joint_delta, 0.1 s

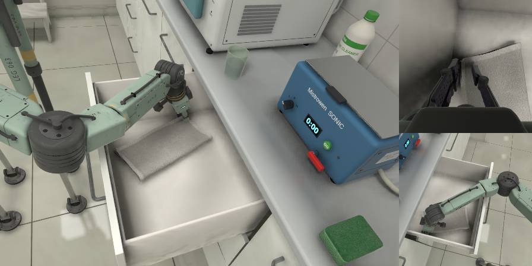R joints -40 83 -96 92 76 -64 37, 218 624 668, -17 33 -93, 98 15 -12, 27. Torso joints 565. Camera 859 340 1380, -58 33 -75, 34 93 14

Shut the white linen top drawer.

R517523517527540455473504
